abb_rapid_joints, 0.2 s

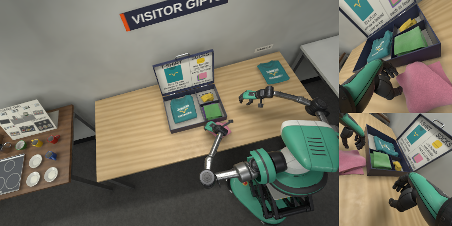R joints 90 22 -66 96 67 -70 18, 554 75 945, 5 7 -100, 63 77 8, 29, tips 15 25 124, 20 69 125, 4 69 125, -13 69 122, -28 71 109. L joints 99 95 -91 134 54 -71 68, 448 355 857, -2 -1 -100, -92 -39 2, 34, tips 15 -22 124, 21 -71 125, 4 -72 125, -12 -72 122, -27 -74 110. Torso joints 166. Base. Camera -97 583 2270, 48 4 -87, -21 -96 -16
T_ROB_R: MoveAbsJ [90.0,22.3,-65.7,95.7,66.5,-70.0,18.4], vmax, fine, tool0;
T_ROB_R: g_MoveTo 28.5;
T_ROB_R: Set_thumb [14.8,25.2,124.5];
T_ROB_R: Set_index [20.5,68.8,125.1];
T_ROB_R: Set_middle [4.2,68.6,124.7];
T_ROB_R: Set_ring [-12.7,68.7,121.8];
T_ROB_R: Set_little [-27.9,70.7,108.9];
T_ROB_L: MoveAbsJ [99.4,95.2,-90.7,134.4,54.4,-71.1,68.5], vmax, fine, tool0;
T_ROB_L: g_MoveTo 34.2;
T_ROB_L: Set_thumb [14.9,-22.2,124.3];
T_ROB_L: Set_index [21.0,-71.0,125.2];
T_ROB_L: Set_middle [3.8,-71.7,124.9];
T_ROB_L: Set_ring [-12.4,-72.1,121.9];
T_ROB_L: Set_little [-27.4,-74.0,109.6];
Set_torso [166.5];
Set_base [0.0,0.0,0.0];

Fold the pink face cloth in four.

T_ROB_R: g_MoveTo 28.4;
T_ROB_R: Set_thumb [14.8,25.3,124.5];
T_ROB_R: Set_index [20.8,69.5,125.7];
T_ROB_R: Set_middle [4.2,68.4,124.9];
T_ROB_R: Set_ring [-12.8,69.3,121.4];
T_ROB_R: Set_little [-27.8,70.7,108.9];
T_ROB_L: MoveAbsJ [98.3,95.6,-91.5,134.1,53.5,-68.7,67.4], vmax, fine, tool0;
T_ROB_L: g_MoveTo 33.6;
T_ROB_L: Set_thumb [15.0,-22.9,124.2];
T_ROB_L: Set_index [21.0,-70.8,125.2];
T_ROB_L: Set_middle [3.7,-71.1,125.2];
T_ROB_L: Set_ring [-12.4,-72.1,121.8];
T_ROB_L: Set_little [-27.4,-74.2,109.6];
